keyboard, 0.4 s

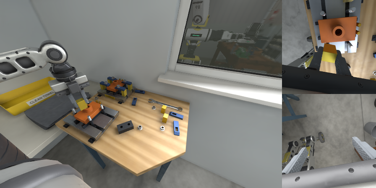R 477 251 -60, 0 100 0, 87 0 -50, 110. L -267 285 306, 0 100 -1, 69 0 72, 29. Base. Camera 456, 0 61 79, 100 0 0

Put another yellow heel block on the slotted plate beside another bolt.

L> a88 f13 w34 q13 x29
